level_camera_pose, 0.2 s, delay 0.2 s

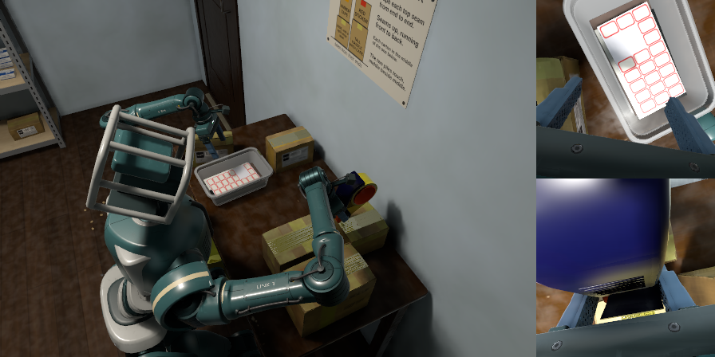R 198 955 758, 44 88 20, 42 0 -91, 58. L -198 982 1085, 31 95 -10, -16 -5 -98, 94. Base. Camera 1895, -1 73 68, 100 2 0
R549739440544588520542500409058 L450745521531595490484495402094 B500500500

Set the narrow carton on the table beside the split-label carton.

R549739440544587520542500409048 L437751547525597502512499401103
